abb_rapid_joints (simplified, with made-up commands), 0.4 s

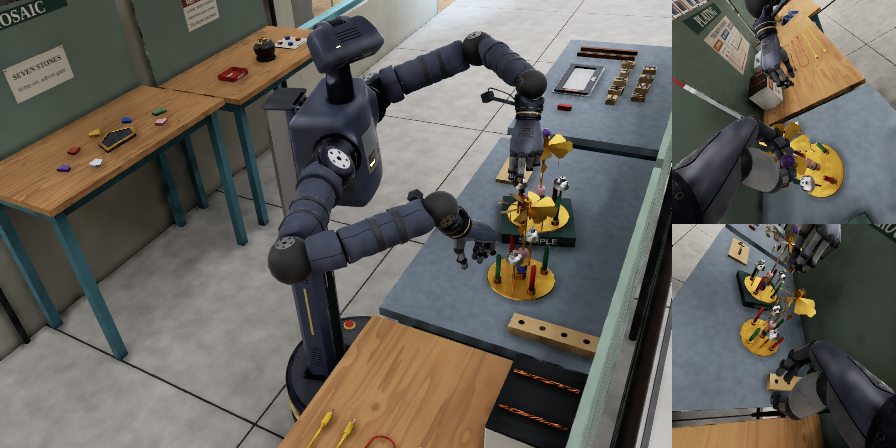R joints 52 89 -43 121 106 -63 -20, 420 -320 224, 0 -1 -100, 64 77 0, 23, tips 15 27 125, 23 66 126, 6 65 125, -10 41 65, -22 39 59. L joints 109 20 -97 86 126 -58 -31, 502 -55 290, -1 0 -100, 1 100 0, 14, tips 15 -31 125, 24 -60 126, 6 -61 125, -10 -42 56, -22 -42 51. Torso joints 724. Base. Camera 503 -1385 1103, -28 76 -58, 96 27 -11
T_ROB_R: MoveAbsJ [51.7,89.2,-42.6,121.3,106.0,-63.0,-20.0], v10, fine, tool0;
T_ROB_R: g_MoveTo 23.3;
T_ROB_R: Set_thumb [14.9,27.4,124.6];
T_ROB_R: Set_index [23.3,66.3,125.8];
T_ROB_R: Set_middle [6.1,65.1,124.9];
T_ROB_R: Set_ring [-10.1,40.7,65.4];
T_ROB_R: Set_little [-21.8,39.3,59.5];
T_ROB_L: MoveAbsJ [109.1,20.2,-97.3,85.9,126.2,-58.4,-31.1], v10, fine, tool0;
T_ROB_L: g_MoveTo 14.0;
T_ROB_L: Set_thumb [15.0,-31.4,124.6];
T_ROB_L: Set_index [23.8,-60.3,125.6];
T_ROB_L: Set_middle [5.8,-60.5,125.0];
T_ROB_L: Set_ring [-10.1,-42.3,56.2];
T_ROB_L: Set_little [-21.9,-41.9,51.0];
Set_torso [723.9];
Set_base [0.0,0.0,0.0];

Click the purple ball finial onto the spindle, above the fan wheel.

T_ROB_R: MoveAbsJ [51.7,89.0,-42.5,121.4,105.8,-63.0,-19.7], v10, fine, tool0;
T_ROB_R: g_MoveTo 23.5;
T_ROB_R: Set_thumb [15.1,26.8,124.5];
T_ROB_R: Set_index [23.4,66.2,125.8];
T_ROB_R: Set_middle [6.1,64.7,124.9];
T_ROB_R: Set_ring [-10.2,40.8,65.6];
T_ROB_R: Set_little [-21.0,39.3,58.8];
T_ROB_L: MoveAbsJ [109.0,9.0,-95.8,70.1,128.3,-62.3,-34.3], v200, fine, tool0;
T_ROB_L: g_MoveTo 0.4;
T_ROB_L: Set_thumb [15.0,-45.4,120.6];
T_ROB_L: Set_index [22.3,-52.2,122.9];
T_ROB_L: Set_middle [5.6,-54.7,122.6];
T_ROB_L: Set_ring [-10.1,-43.3,55.1];
T_ROB_L: Set_little [-21.6,-41.9,50.9];
Set_base [-0.1,0.0,0.0];
